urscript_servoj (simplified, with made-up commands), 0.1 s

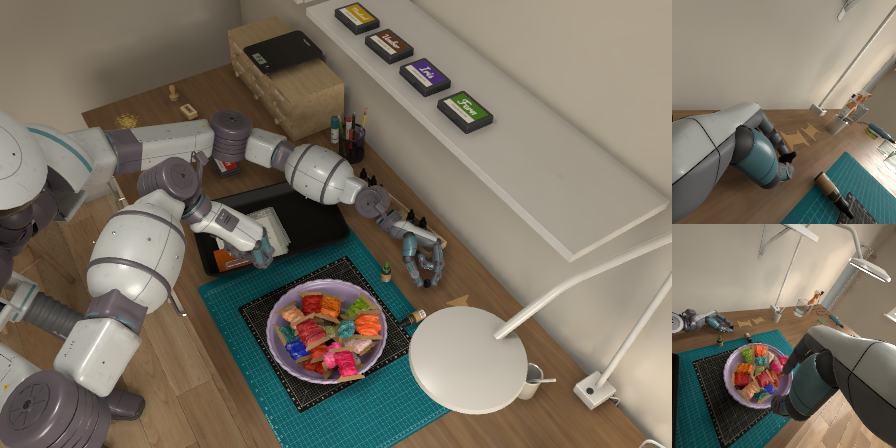R joints 145 26 -83 119 -106 97 -75, 633 83 320, 3 14 -99, 98 -19 1, 26, tips 21 26 153, 22 90 155, 9 54 93. L joints 98 51 -69 69 112 -21 30, 1001 327 32, 29 -81 -50, -94 -34 0, 5, tips 22 -40 153, 24 -76 155, 9 -55 83. Torso joints 281. Camera 1001 -659 1359, -16 64 -76, 97 24 0
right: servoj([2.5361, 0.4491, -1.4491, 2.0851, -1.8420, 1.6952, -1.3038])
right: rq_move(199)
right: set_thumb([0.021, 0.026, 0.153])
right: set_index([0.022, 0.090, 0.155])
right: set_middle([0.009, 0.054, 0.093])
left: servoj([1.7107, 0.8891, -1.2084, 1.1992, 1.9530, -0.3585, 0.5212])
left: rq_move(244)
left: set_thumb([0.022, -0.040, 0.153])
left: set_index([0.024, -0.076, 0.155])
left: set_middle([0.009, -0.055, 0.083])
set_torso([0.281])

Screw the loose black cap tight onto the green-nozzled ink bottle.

right: rq_move(200)
right: set_middle([0.008, 0.054, 0.093])
left: servoj([1.6969, 0.8835, -1.1947, 1.1898, 1.9614, -0.3613, 0.5011])
left: rq_move(255)
left: set_thumb([0.022, -0.044, 0.152])
left: set_index([0.024, -0.073, 0.154])
left: set_middle([0.009, -0.055, 0.084])
